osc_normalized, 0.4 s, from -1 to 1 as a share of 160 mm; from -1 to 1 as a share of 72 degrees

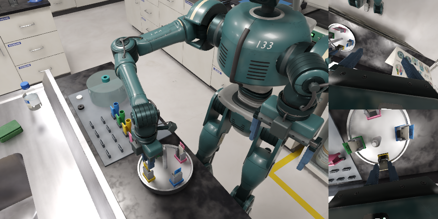R 482 -62 108, 2 -1 -100, 14 99 0, 25. L 334 249 325, 0 0 -100, 0 100 0, 110. Base. Camera 771 355 797, -49 -55 -67, -73 68 -3

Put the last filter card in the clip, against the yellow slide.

[-0.001, 0.000, -0.061, 0.000, 0.000, 0.000, 1.00, 0.000, 0.000, 0.000, 0.000, 0.000, 0.000, -1.00, 0.000, 0.000, 0.000]
